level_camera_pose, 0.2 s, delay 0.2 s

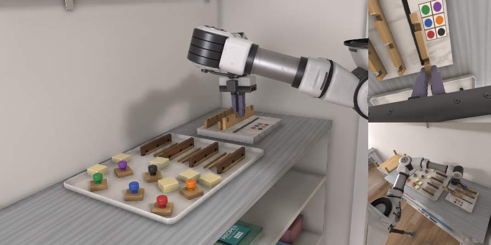R 159 347 1211, 3 100 -5, 81 -5 -58, 9. Base. Camera 435, -2 29 96, 100 6 0
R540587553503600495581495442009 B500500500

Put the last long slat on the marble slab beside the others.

R548591571504600494581493442000
